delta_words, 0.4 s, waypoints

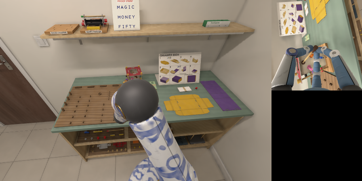R 52 611 498, 48 54 69, -52 81 -27, 5, tips 0 -19 146, 6 3 145, -5 2 145. Base. Head -2 43. Camera 1563, 0 68 73, 100 0 0

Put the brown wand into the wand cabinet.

R left 6 away 10 tipnear 1 tipright 1 close 2t500511495i485492490m514493491 B500500500 E500500
